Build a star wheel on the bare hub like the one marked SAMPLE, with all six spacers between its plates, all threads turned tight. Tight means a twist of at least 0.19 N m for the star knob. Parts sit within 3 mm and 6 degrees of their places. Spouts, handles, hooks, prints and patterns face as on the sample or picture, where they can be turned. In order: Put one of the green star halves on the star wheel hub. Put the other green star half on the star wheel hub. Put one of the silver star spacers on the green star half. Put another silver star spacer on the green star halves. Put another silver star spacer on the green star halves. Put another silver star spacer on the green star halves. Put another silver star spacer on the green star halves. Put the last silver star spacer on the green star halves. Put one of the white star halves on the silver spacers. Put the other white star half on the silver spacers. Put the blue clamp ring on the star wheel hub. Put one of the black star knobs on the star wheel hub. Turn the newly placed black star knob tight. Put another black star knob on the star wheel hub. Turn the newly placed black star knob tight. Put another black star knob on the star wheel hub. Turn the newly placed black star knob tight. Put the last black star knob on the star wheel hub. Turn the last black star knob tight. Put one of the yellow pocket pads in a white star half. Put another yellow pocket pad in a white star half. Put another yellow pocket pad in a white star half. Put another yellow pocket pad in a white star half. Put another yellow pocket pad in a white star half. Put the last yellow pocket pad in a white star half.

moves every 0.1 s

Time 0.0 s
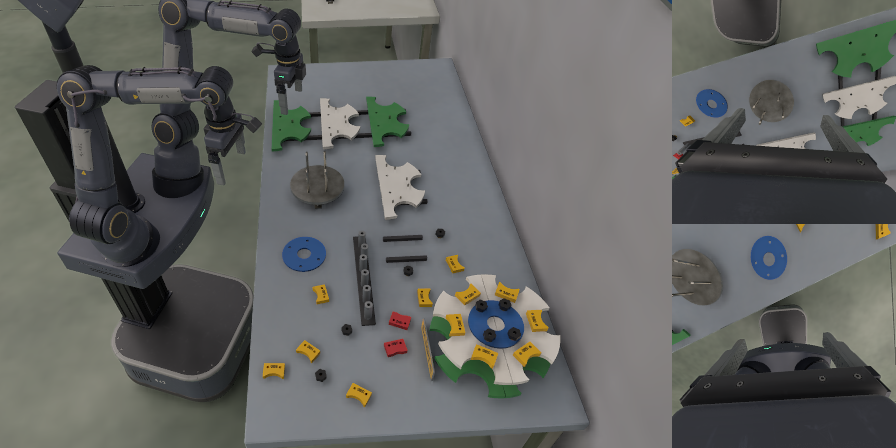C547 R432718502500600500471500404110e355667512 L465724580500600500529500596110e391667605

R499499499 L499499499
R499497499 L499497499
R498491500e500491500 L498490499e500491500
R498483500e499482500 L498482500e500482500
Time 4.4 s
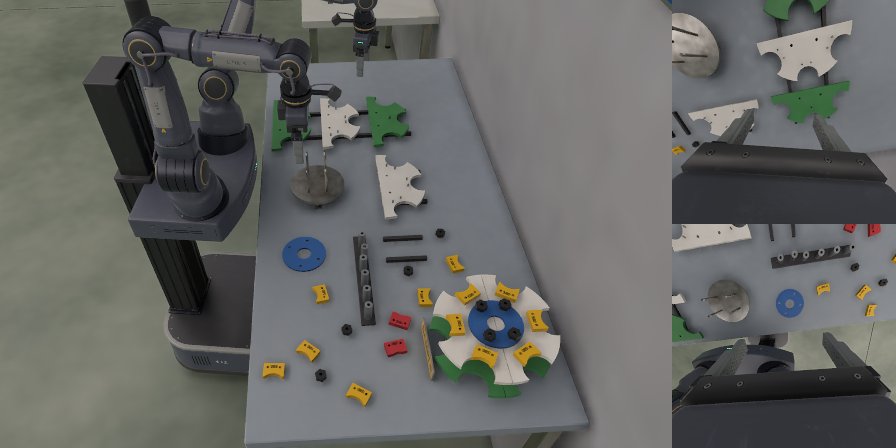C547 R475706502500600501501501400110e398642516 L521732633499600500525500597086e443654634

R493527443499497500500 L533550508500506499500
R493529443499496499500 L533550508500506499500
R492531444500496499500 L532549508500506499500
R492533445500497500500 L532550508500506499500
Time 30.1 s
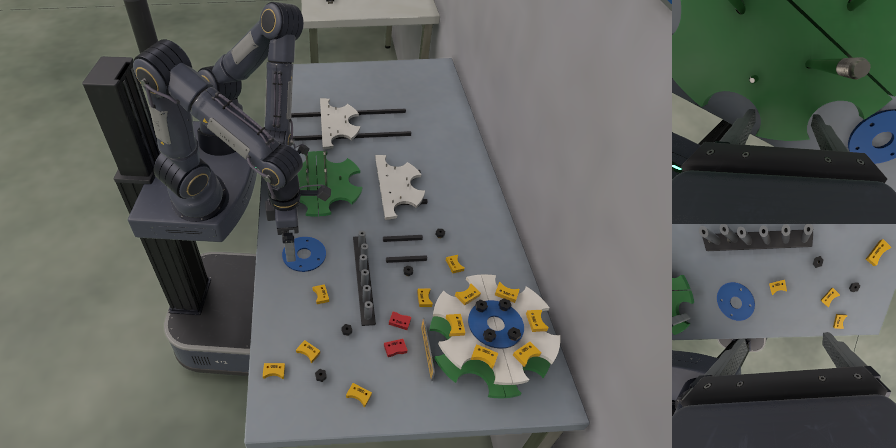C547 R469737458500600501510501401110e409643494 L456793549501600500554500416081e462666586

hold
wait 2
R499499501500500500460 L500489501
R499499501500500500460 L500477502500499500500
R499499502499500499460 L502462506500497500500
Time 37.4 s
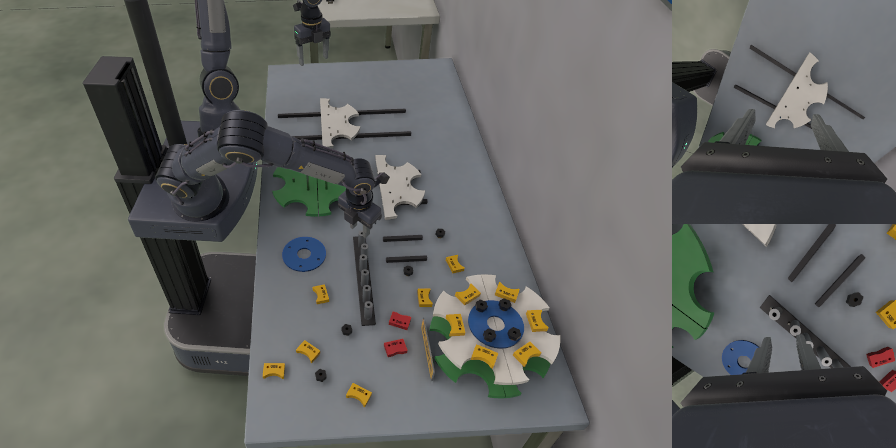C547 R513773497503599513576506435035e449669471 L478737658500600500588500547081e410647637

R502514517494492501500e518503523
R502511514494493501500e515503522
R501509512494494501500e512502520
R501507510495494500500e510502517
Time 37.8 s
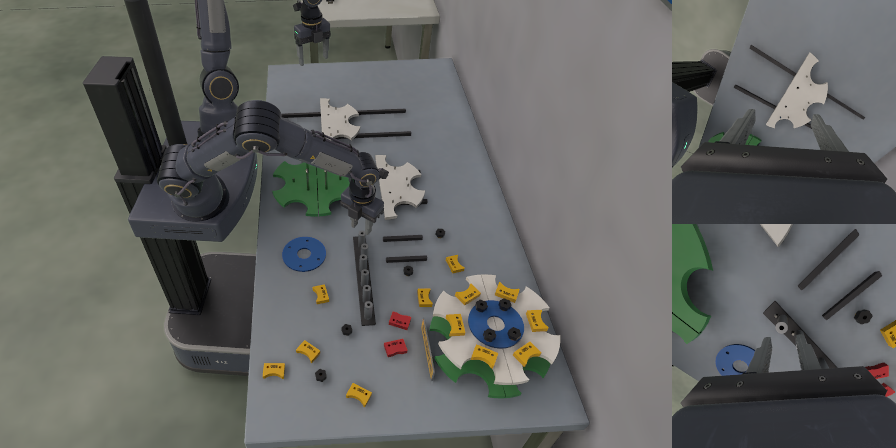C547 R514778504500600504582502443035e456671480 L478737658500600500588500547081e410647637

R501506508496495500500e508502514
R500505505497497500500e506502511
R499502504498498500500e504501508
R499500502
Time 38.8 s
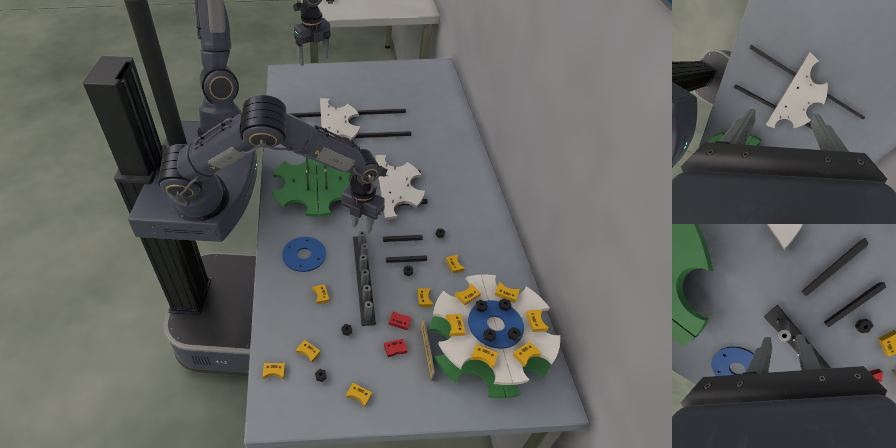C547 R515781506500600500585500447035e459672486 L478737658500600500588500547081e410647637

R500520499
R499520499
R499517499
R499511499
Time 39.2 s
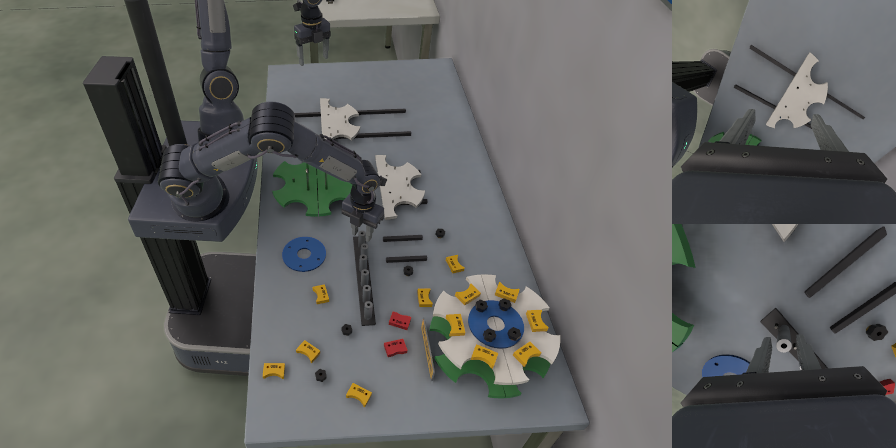C547 R515790506500600500585500447035e463676486 L478737658500600500588500547081e410647637

hold
R499501500
R499499500500500500474
hold
hold
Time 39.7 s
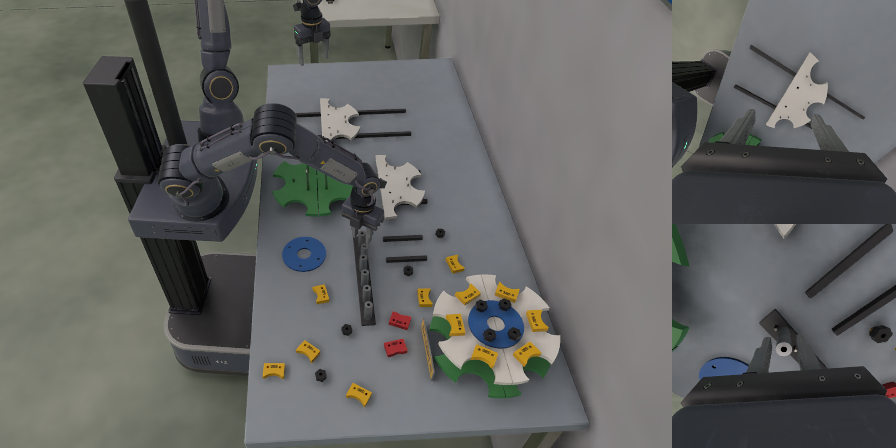C547 R515791506500600500585500447035e463677486 L478737658500600500588500547081e410647637

hold
hold
hold
hold
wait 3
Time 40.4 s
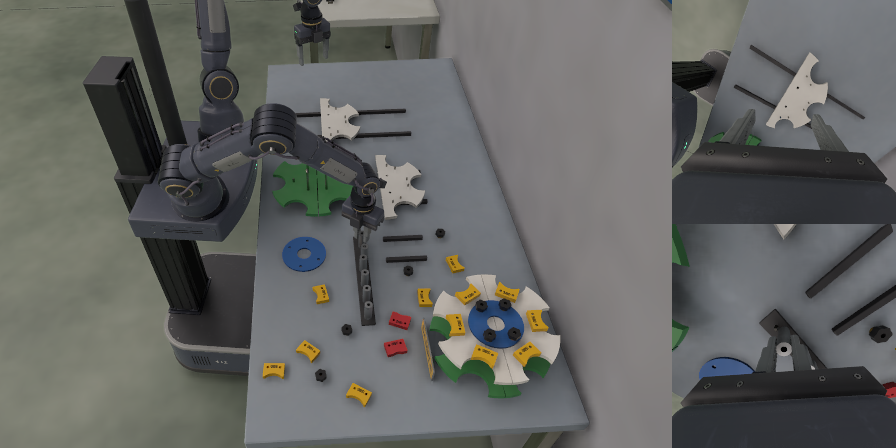C547 R515791506500600500585500447019e463677486 L478737658500600500588500547081e410647637

R499490500
R498479502500499500500
R495469514500496500500
R491465529500492500500
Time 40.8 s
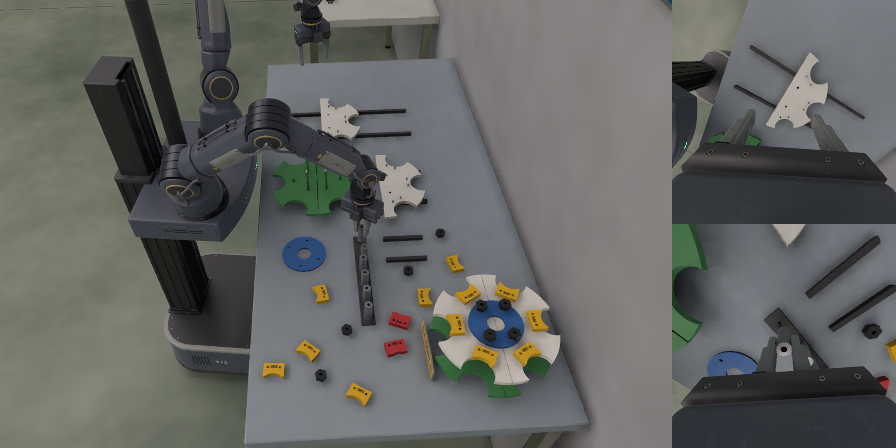C547 R514784508500600500586500449019e460672487 L478737658500600500588500547081e410647637

R488469544500489500500
R485477554500486500500
R484484559500485500500
R483488562500484500500
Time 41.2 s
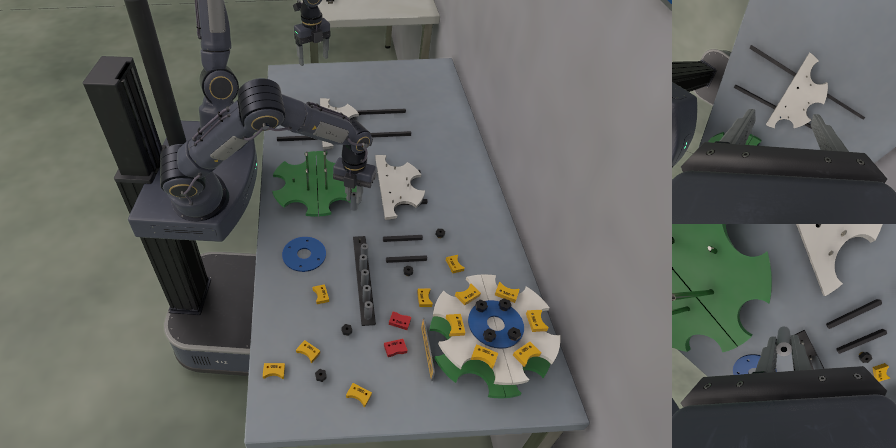C547 R509773531500600500594500467019e457666496 L478737658500600500588500547081e410647637

R482493563501484500500
R483497560501485500500
R485500554500486500500
R487503547500487500500
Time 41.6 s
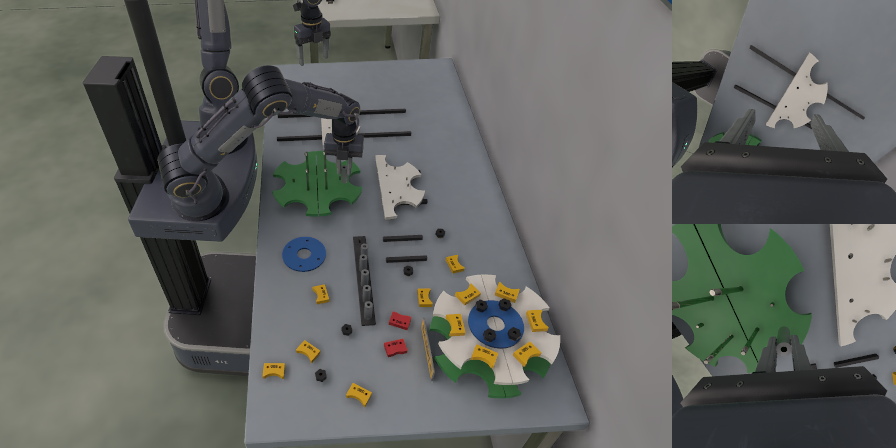C547 R502771557500600500599500490019e459667509 L478737658500600500588500547081e410647637

R491508530501492500500
R495511513501497500500
R498507503
hold
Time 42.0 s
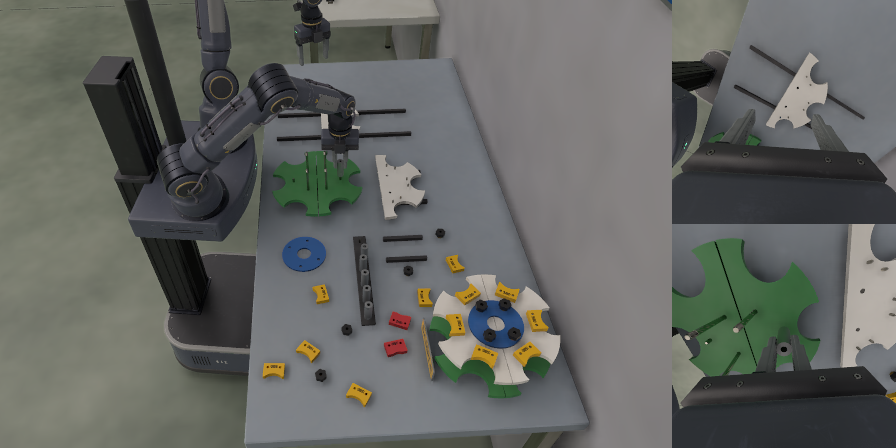C547 R500775566500600500600500497019e461670515 L478737658500600500588500547081e410647637

hold
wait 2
R500500498
hold
R499499498
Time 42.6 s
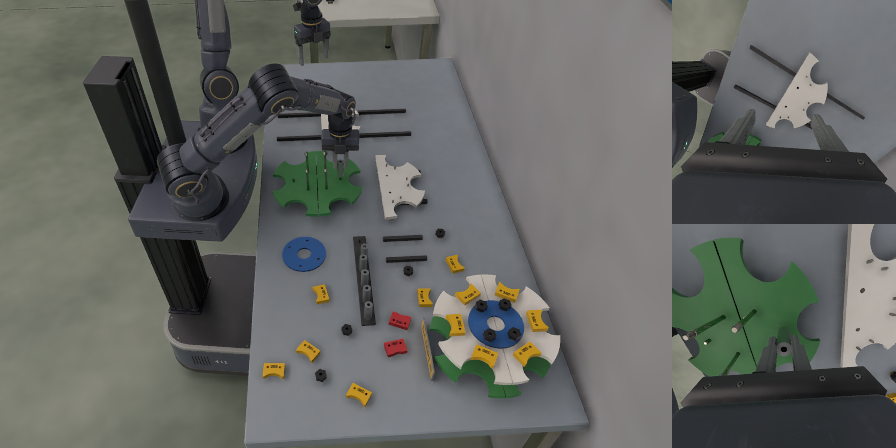C547 R500775566500600500600500497019e461670515 L478737658500600500588500547081e410647637

hold
R499499499
hold
R499500499
R498502499
R498504499
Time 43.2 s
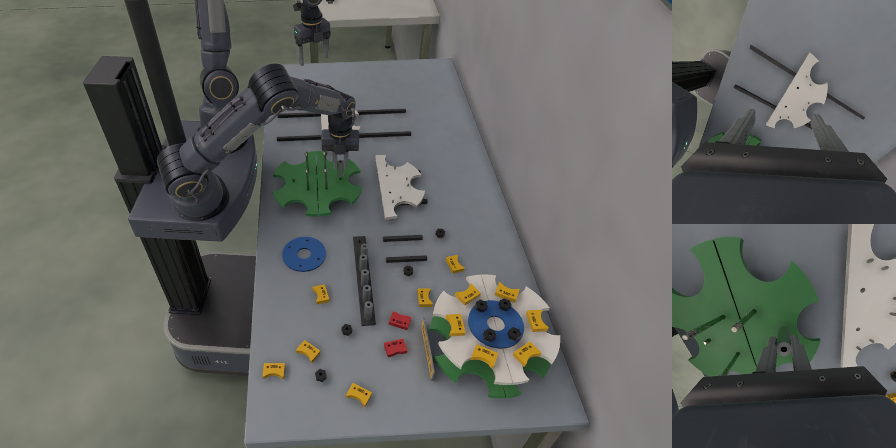C547 R500776565500600500600500497019e461670515 L478737658500600500588500547081e410647637

R499505499
R499505499
R499505499
R500505499
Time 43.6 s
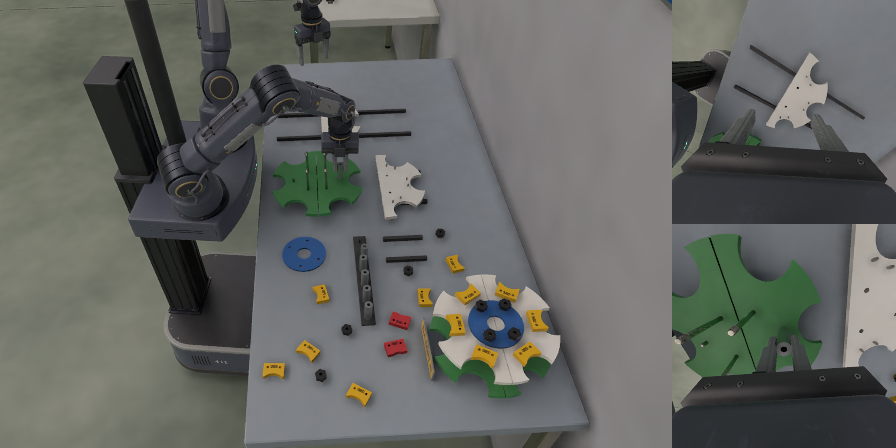C547 R500778565500600500600500497019e462671515 L478737658500600500588500547081e410647637

R500504499499499500500
R499502500
R498501501
R498500499
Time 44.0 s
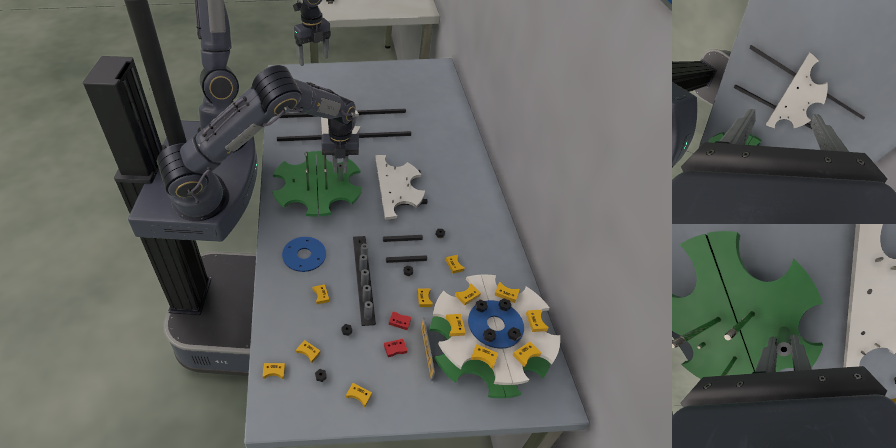C547 R500780566500600499600500498019e463672517 L478737658500600500588500547081e410647637

R498500497
R500500497
R501500499
hold
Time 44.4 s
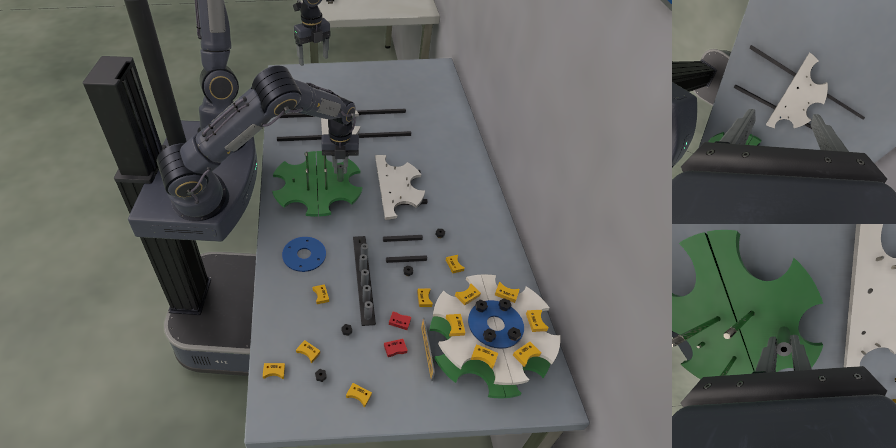C547 R500780565499600500600501498019e463673516 L478737658500600500588500547081e410647637

R499500500
hold
hold
R499500499501500500512
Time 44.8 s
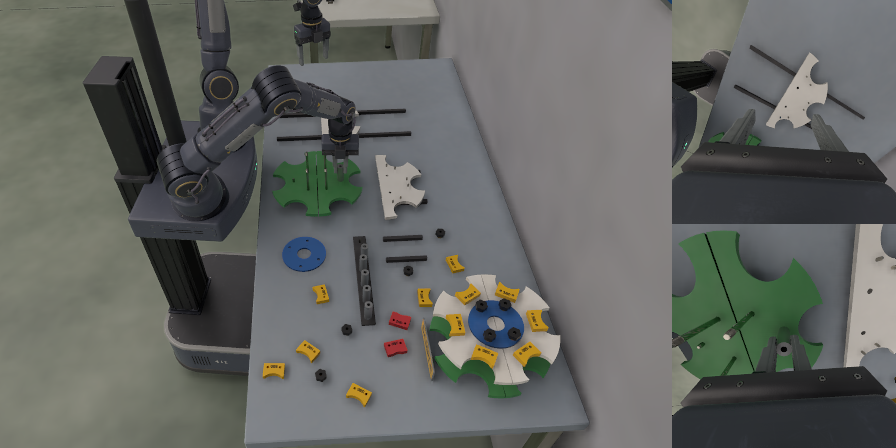C547 R500780565500600499600500498019e463672516 L478737658500600500588500547081e410647637

hold
hold
hold
hold
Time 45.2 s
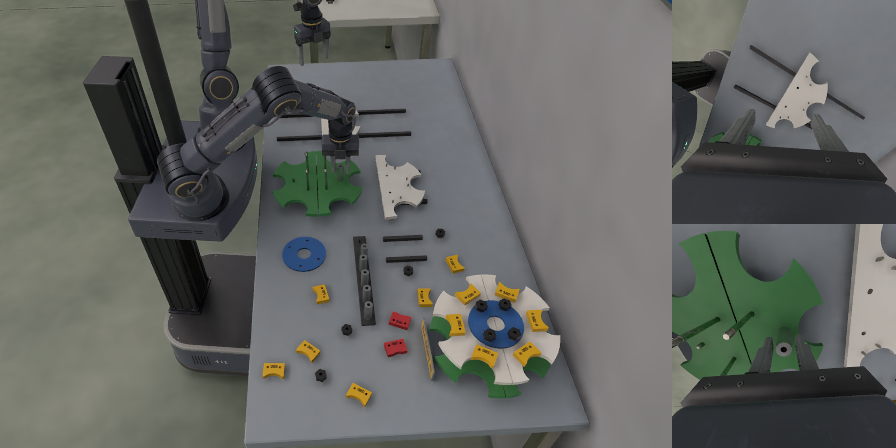C547 R500780565500600500600500498031e463673516 L478737658500600500588500547081e410647637

hold
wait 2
R499490499
R499480497500501500504
R501471488500502500500
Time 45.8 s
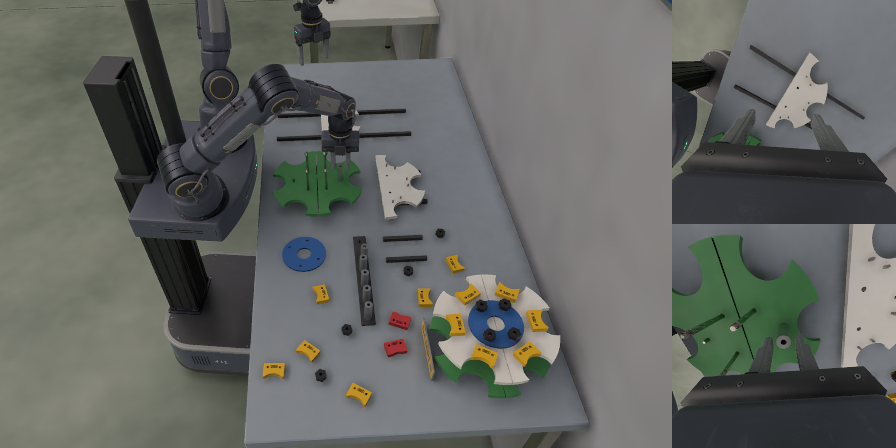C547 R500774564500600500600500497031e461670515 L478737658500600500588500547081e410647637

R503468476500504500500
R507476458500508500500
R510489445500510500500
R511497439500511500500
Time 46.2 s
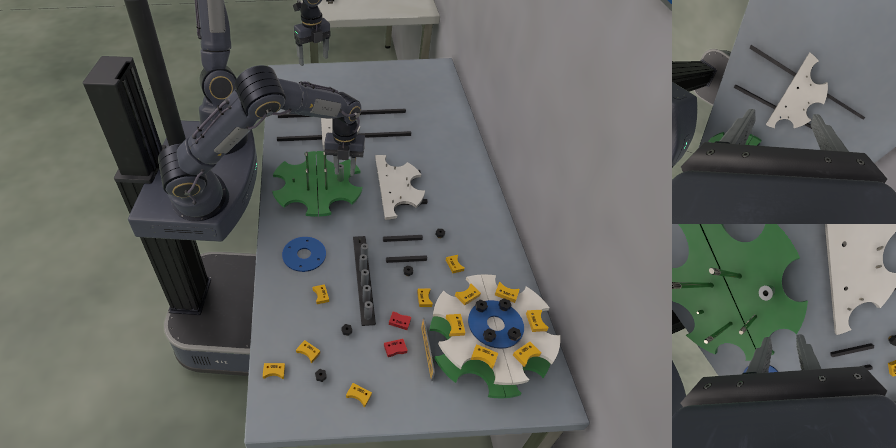C547 R504766545500600500599500485035e456664503 L478737658500600500588500547081e410647637

R511501438500512500500
R511504438499512500500
R511506438499511500500
R511508439500511500500
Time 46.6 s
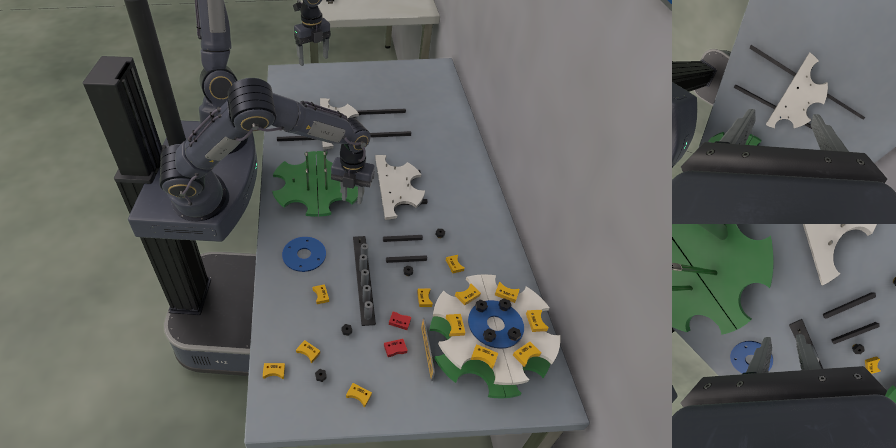C547 R509768518499600500595500468035e452664490 L478737658500600500588500547081e410647637

R511510440500511500500
R511514440500511500500
R510516443500511499500
R508517448499510499500
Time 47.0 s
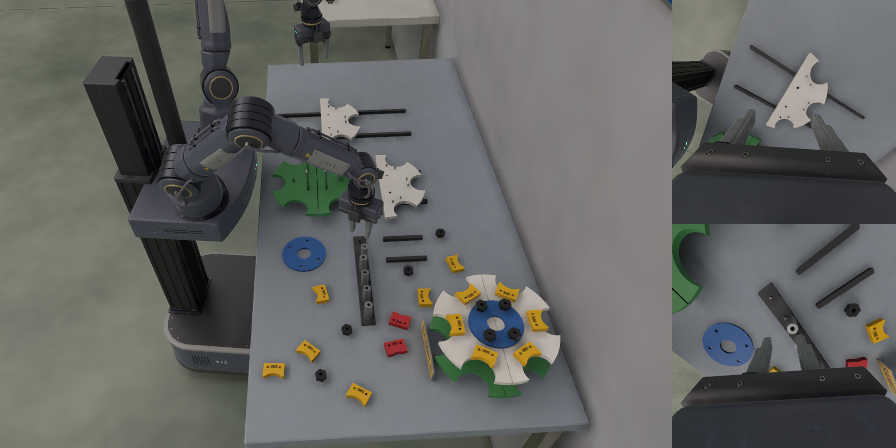C547 R513775493500600500588500452035e452668480 L478737658500600500588500547081e410647637

R507516459499507500500
R504516474500505500500
R501514489
R500508497
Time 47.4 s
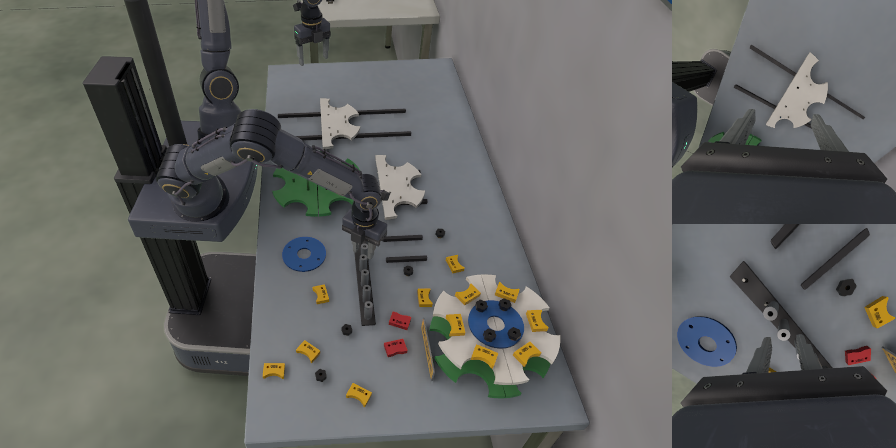C547 R515781483500600500585501447035e455673475 L478737658500600500588500547081e410647637

hold
hold
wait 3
R499499501
hold
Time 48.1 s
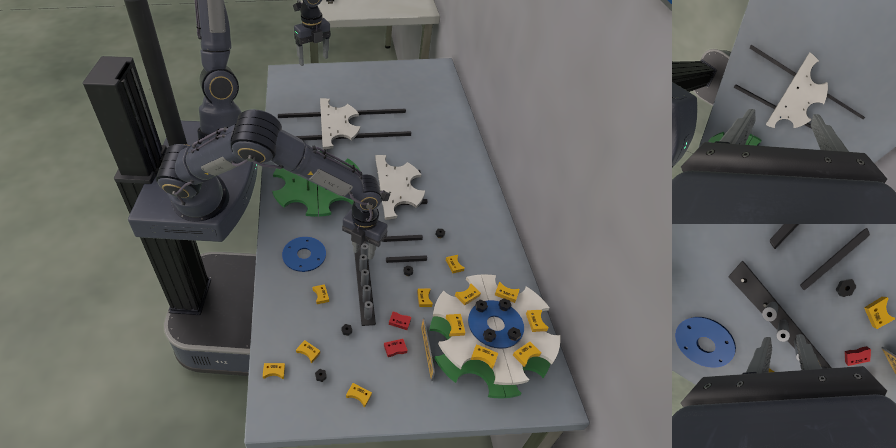C547 R515781483500600500585500447035e455673475 L478737658500600500588500547081e410647637

hold
hold
R499505501
R498511501
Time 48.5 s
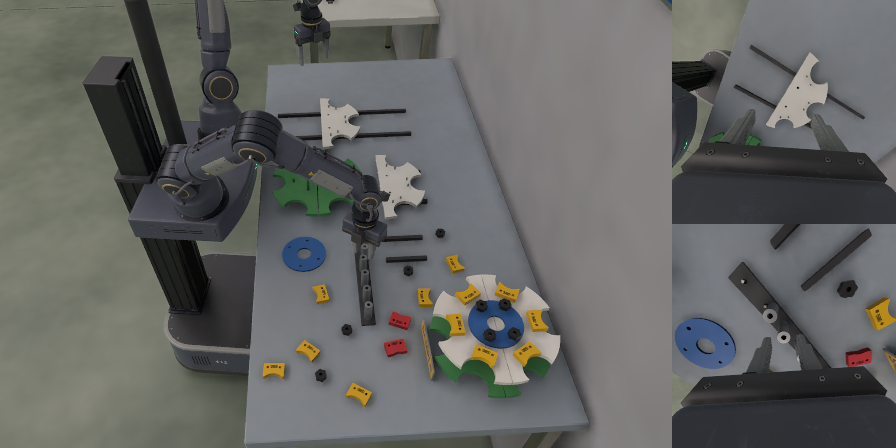C547 R515783484500600500585500447035e456673475 L478737658500600500588500547081e410647637

R498517500
R499519499
R500516500
R499511500
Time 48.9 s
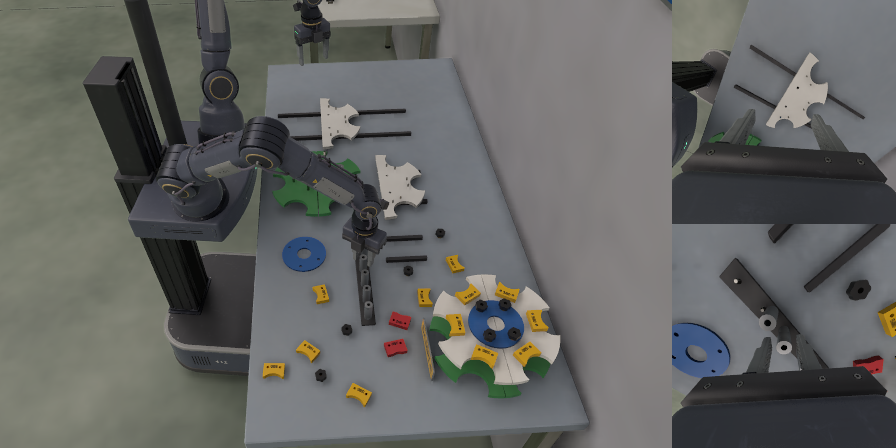C547 R515791484500600500585500447035e459677475 L478737658500600500588500547081e410647637

R499505500
hold
hold
R499499500500500500474
hold
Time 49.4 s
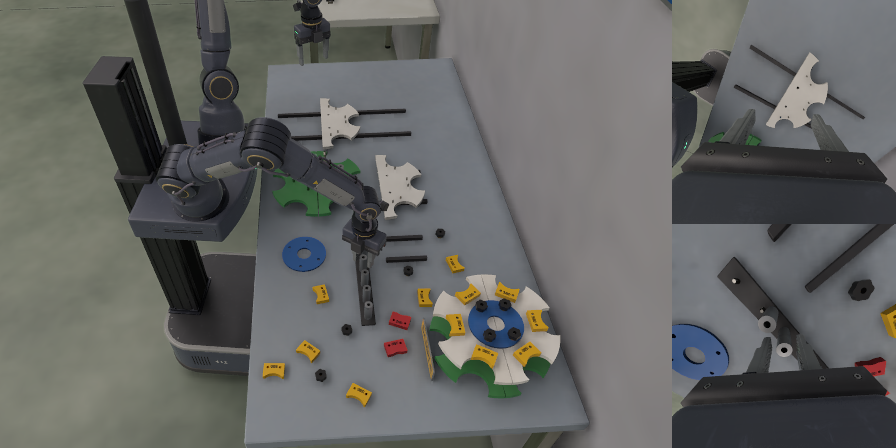C547 R515791484500600500585500447035e460678475 L478737658500600500588500547081e410647637

hold
hold
hold
hold
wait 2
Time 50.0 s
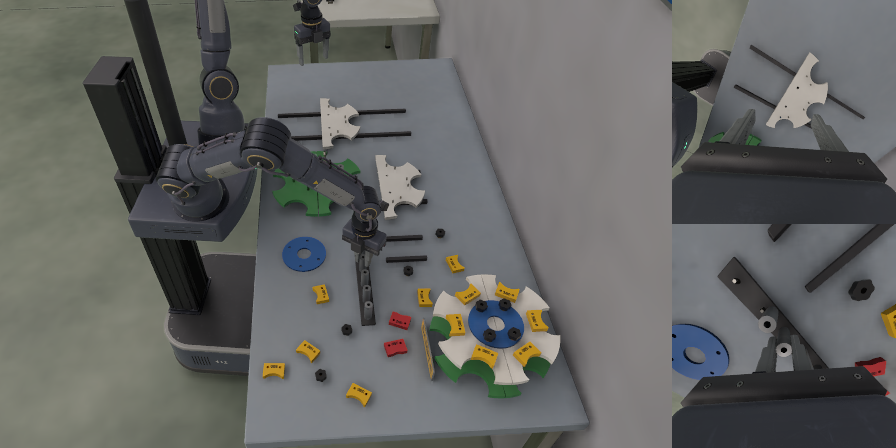C547 R515791484500600500585500447019e460678475 L478737658500600500588500547081e410647637

R499491500
R499480500
R497467506500499500500
R494457514500497500500
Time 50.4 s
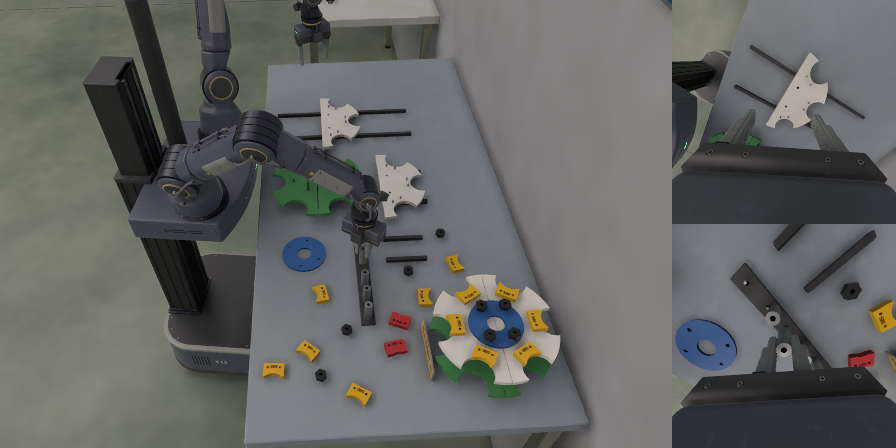C547 R515781486500600500586500448019e456673476 L478737658500600500588500547081e410647637

R488458528500492500500
R483466542500488500500
R480472550500486500500
R479477552500486501500
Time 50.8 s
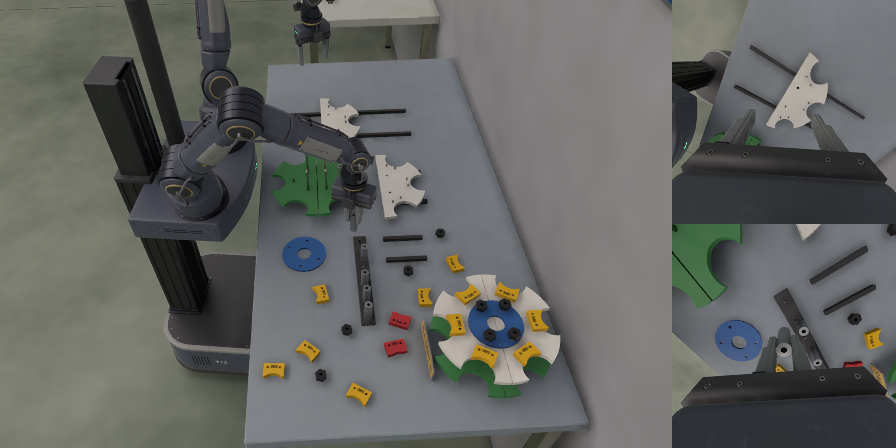C547 R508766504500600500594500465019e448663481 L478737658500600500588500547081e410647637

R479480553500486501500
R479482553500485500500
R478483554500485500500
R478483554500485500500
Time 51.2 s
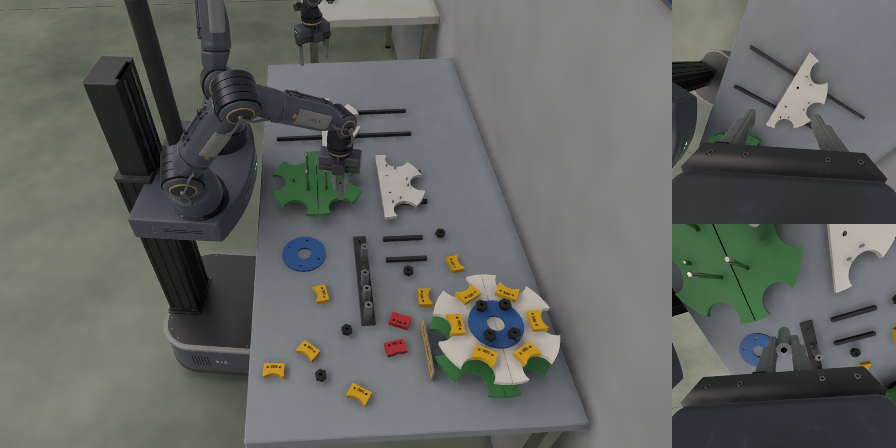C547 R499759528500600499599500486019e445658489 L478737658500600500588500547081e410647637

R478485555501485500500
R479488554501485501500
R481492547500487501500
R484496540500489500500
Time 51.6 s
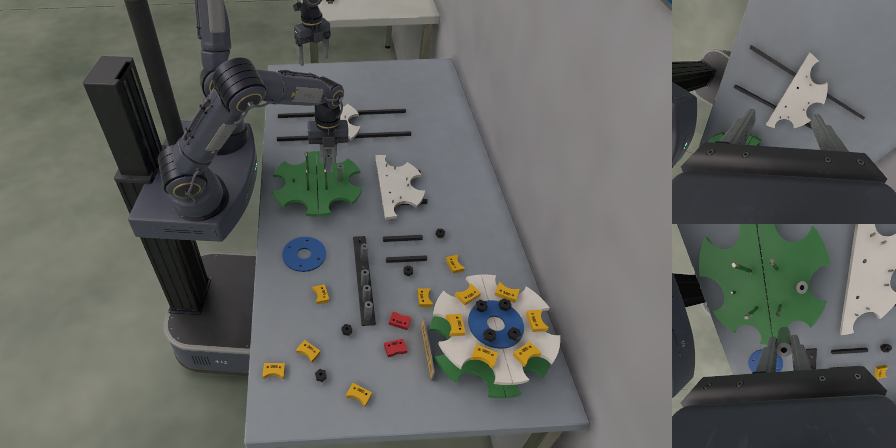C547 R490754551499600499600501508019e446657498 L478737658500600500588500547081e410647637

R490503524501493500500
R494508510501497500500
R497506502
hold
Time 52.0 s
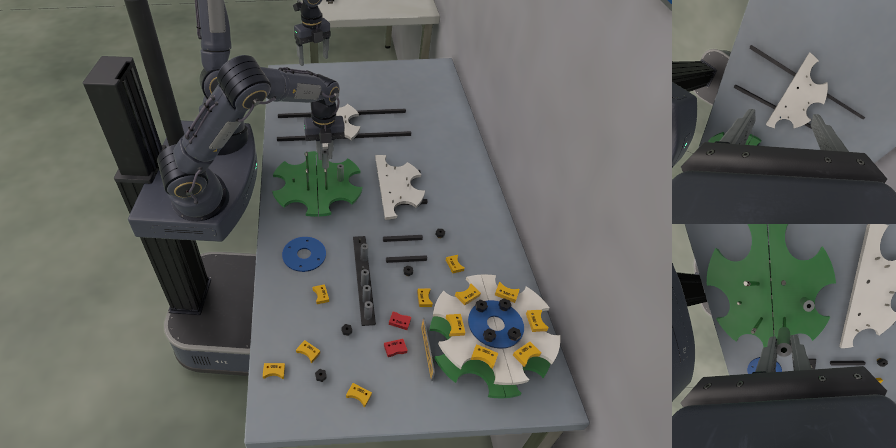C547 R488757555499600500599501512019e448658502 L478737658500600500588500547081e410647637

hold
hold
hold
hold
R500500498
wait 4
R498502499
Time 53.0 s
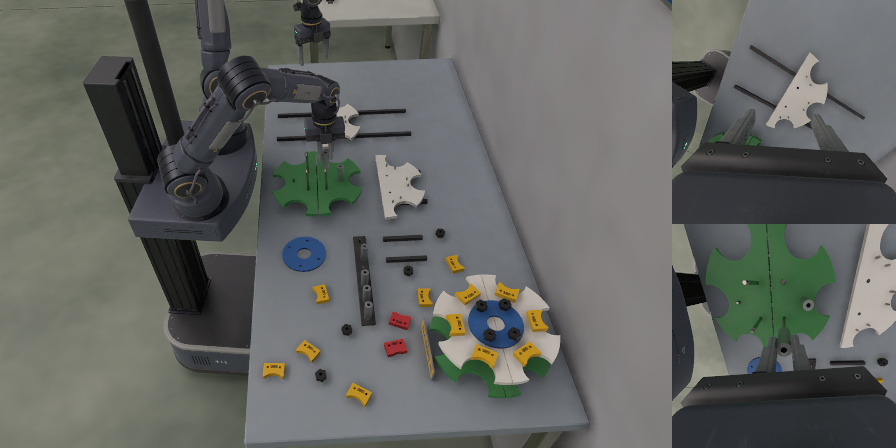C547 R489757555499600500599501512019e448658502 L478737658500600500588500547081e410647637

R498504499
R499505499
R499505499
R499505499
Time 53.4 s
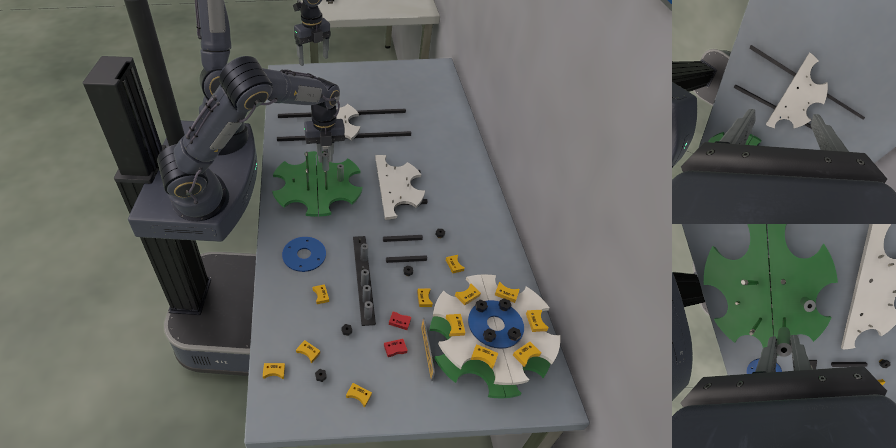C547 R489759555499600500599501512019e449658502 L478737658500600500588500547081e410647637

R500504499
R500504499
R499503500
R498501500
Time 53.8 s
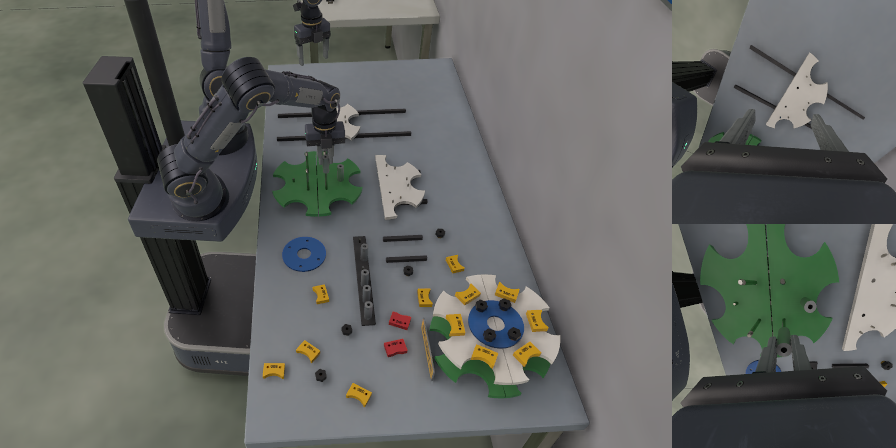C547 R489761555499600500599501512019e450659503 L478737658500600500588500547081e410647637

R497500499
R498501497
R500500498
R501500499
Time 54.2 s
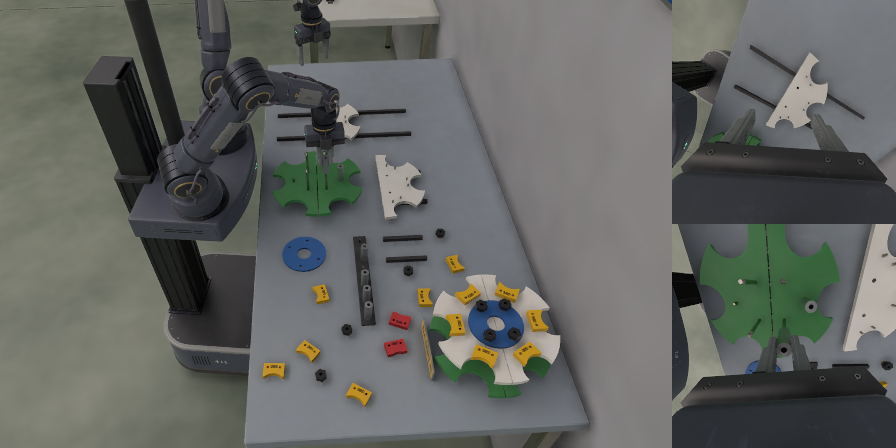C547 R489762555500600500599500512019e450659503 L478737658500600500588500547081e410647637

R500501500
R499502499
R498501499
hold
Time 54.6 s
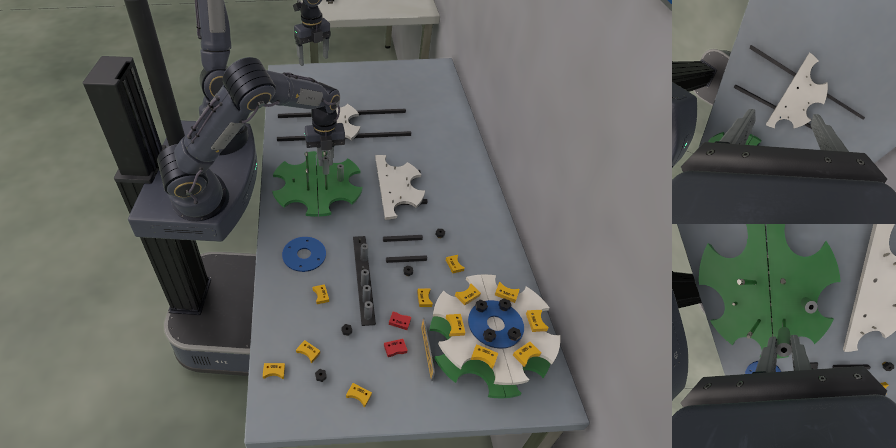C547 R489762555499600500599501512019e450659503 L478737658500600500588500547081e410647637

hold
hold
R499506499
R499514499
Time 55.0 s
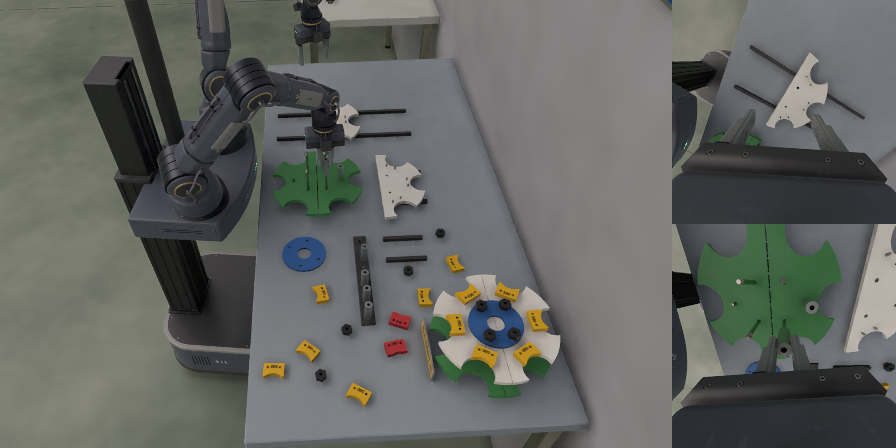C547 R489764555499600500599501512019e450660503 L478737658500600500588500547081e410647637

R499521499
R499524499
R499524499
R499522500
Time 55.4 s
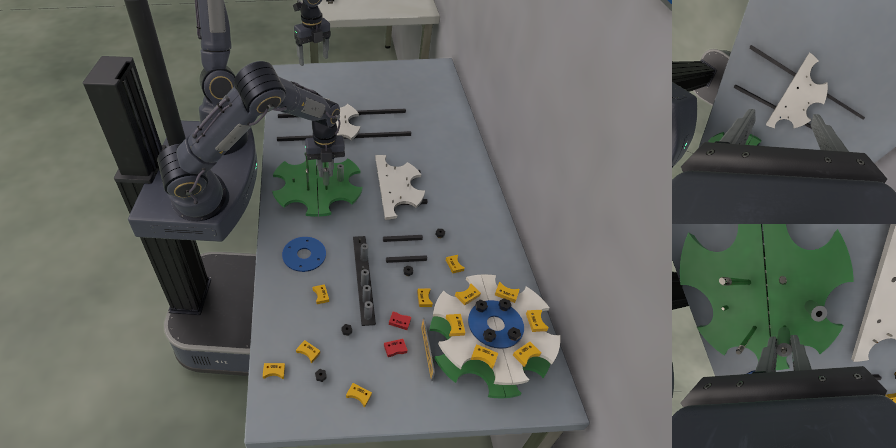C547 R489775555499600500599501512019e455664506 L478737658500600500588500547081e410647637

R499516500
R499511499
R499507499
R499504499500500500512
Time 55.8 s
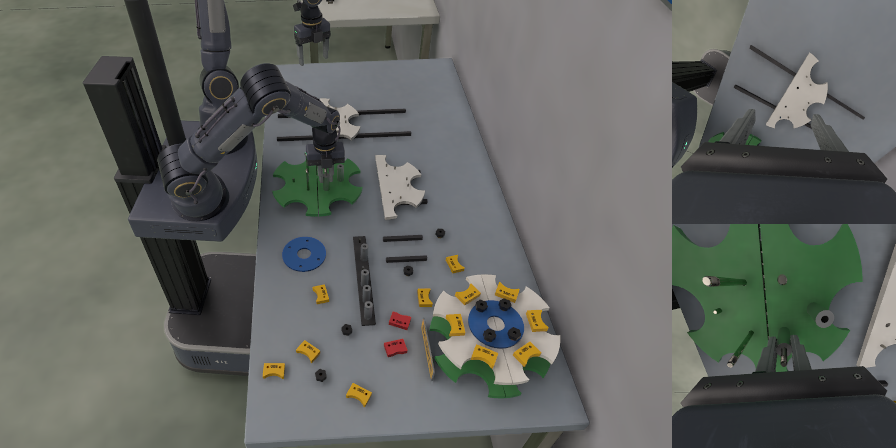C547 R489780555499600500599501512019e458666508 L478737658500600500588500547081e410647637

hold
hold
R499500499
hold
hold
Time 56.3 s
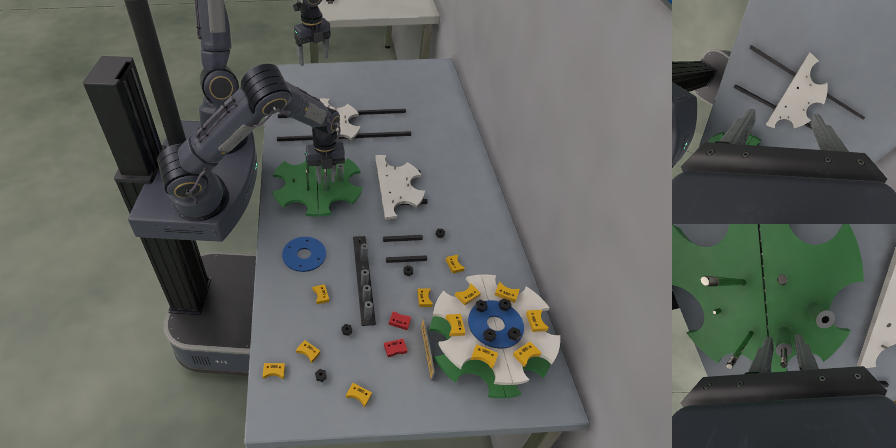C547 R489780555499600500599501512031e458666508 L478737658500600500588500547081e410647637

R499490499
R499479499500500500504
R499464500
R500454496500501500500
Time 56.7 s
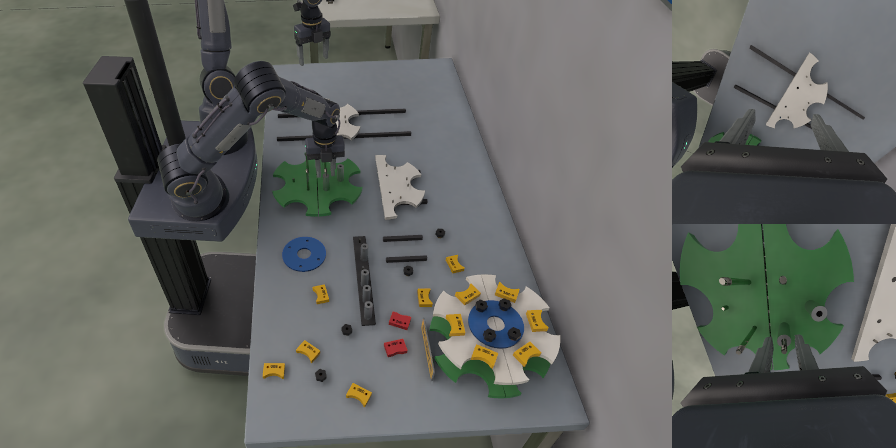C547 R489771555499600500599501512031e454663506 L478737658500600500588500547081e410647637

R505462476500506500500
R512477456500511500500
R516489444500515500500
R516496440500517500500
